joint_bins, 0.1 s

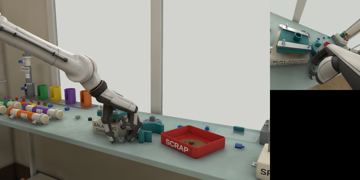R joints 54 5 114 7 29 -28, 436 -438 22, 1 0 -100, 72 -70 0, 36, tips 21 38 177, 33 95 178, 9 95 178, -14 57 94, -31 56 85. Torso joints 267. Camera -392 -882 375, 89 41 -19, 42 -91 -1

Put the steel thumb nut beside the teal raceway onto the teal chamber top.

128 128 128 128 128 128 65 128 130 128 128 126 128 128 126 128 128 128 128 128 128 128 128
